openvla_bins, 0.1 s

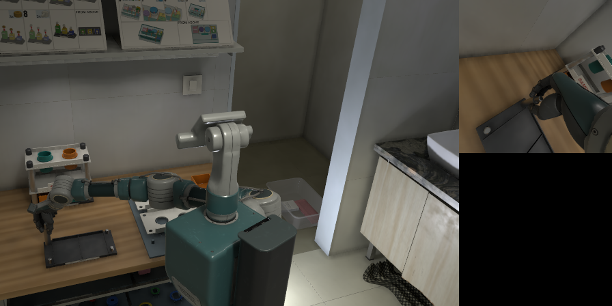R -622 260 1579, -6 89 46, -81 -31 49, 12, tips 15 34 124, 24 61 125, 6 62 125, -10 43 56, -22 42 51. Base. Camera 1092, 7 -88 -47

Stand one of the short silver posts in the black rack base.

128 128 128 128 128 128 0 128 124 130 129 129 129 128 130 129 128 128 128 128 128 128 128 128 128
